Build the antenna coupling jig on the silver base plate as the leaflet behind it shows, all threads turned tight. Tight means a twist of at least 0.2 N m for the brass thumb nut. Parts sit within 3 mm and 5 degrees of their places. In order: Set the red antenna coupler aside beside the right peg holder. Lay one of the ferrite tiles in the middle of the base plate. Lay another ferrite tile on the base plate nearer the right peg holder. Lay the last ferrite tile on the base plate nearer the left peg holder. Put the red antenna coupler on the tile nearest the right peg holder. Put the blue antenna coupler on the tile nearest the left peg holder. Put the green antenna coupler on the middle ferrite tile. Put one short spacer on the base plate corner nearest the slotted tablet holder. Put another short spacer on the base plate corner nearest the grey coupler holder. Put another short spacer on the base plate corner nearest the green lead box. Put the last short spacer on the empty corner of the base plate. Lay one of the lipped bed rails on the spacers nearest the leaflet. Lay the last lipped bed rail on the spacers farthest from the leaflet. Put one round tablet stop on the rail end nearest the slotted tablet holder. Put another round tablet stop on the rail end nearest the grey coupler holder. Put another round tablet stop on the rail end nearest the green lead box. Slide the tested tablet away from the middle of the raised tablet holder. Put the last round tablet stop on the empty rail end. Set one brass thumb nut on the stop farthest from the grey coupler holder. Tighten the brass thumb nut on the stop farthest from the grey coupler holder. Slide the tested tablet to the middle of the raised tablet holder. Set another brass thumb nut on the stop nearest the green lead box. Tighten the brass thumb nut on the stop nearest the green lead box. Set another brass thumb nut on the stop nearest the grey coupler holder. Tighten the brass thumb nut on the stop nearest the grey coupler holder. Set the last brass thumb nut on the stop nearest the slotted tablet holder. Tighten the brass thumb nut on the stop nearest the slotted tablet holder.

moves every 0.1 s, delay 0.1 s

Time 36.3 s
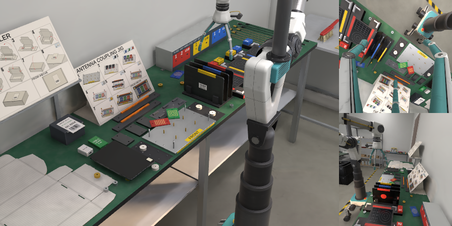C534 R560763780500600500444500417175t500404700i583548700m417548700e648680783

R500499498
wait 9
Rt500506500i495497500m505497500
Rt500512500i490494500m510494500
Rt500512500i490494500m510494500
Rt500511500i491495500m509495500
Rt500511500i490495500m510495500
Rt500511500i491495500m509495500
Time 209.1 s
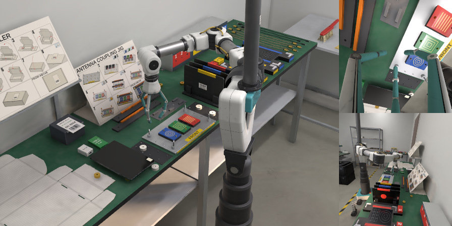C534 R477828736500600499571499430059t500464699i531518699m469518699e555748778

R467501552501493501500e487498496
R473501543501494501500
R479501533501496501500
R485502524501497501500
R489502516
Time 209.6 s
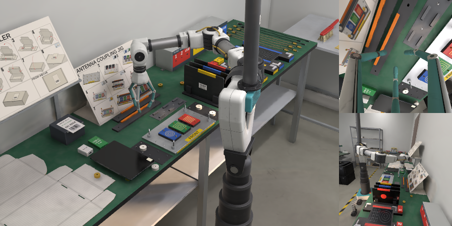C534 R464829758500600499577499436059t500464699i531518699m469518699e551747776

R493503510
R496503505501499500500
R498503502
hold
hold
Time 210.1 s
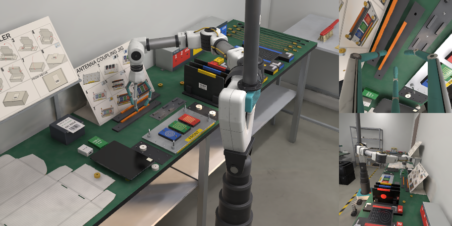C534 R461831763500600500579500438059t500464699i531518699m469518699e549748776

R501499499
hold
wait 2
R501506499
R502513499
R502521499
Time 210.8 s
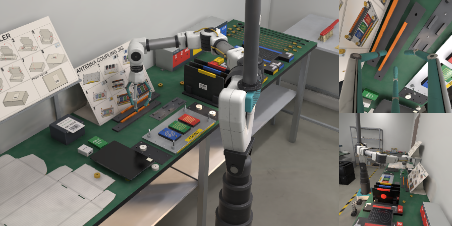C534 R461833763500600500579500438059t500464699i531518699m469518699e549749776

R502525498
R501524498
R501522498
R500516499
R501512499
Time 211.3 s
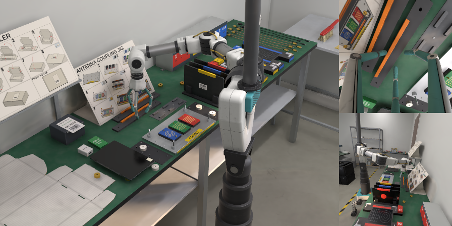C534 R461842763500600500579500438059t500464699i531518699m469518699e548752775

hold
hold
hold
R500499498t500502500i498499500m502499500
Rt500504500i496498500m504498500
hold
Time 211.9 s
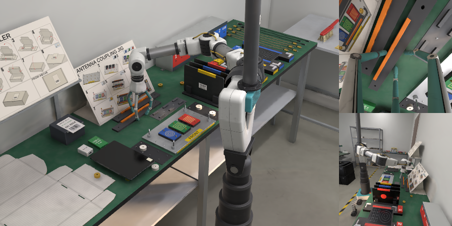C534 R461844763500600500579500438056t500465699i529517699m471517699e548754775

Rt500500501i500499500m500499500
Rt500504499i495496499m506496499
Rt500511497i487492496m514492496
Rt500517496i480488494m520488494
Rt500517496i484489495m515489495
Rt500520496i489487497m511487497
